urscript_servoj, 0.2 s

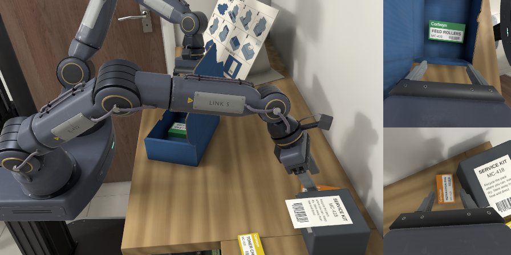R joints -3 58 -2 46 -31 51 25, 755 -242 907, 46 -11 -88, -23 -97 0, 63. L joints 10 29 25 96 -18 64 -83, 456 130 934, -7 -25 -96, -96 27 0, 100. Torso joints 452. Base. Camera 563 -882 1507, -10 82 -56, 99 6 -8
servoj([-0.0449, 1.0209, -0.0293, 0.7953, -0.5366, 0.8903, 0.4291]) # right
rq_move(109) # right
servoj([0.1661, 0.5002, 0.4367, 1.6774, -0.3110, 1.1141, -1.4445]) # left
rq_move(24) # left
set_torso([0.452])
set_base([0.000, 0.000, 0.0000])

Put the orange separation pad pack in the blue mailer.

servoj([-0.0461, 1.0227, -0.0291, 0.7911, -0.5361, 0.8935, 0.4288]) # right
servoj([0.1635, 0.5079, 0.4303, 1.6899, -0.3223, 1.0969, -1.4378]) # left
rq_move(22) # left
set_base([0.000, 0.000, -0.0002])
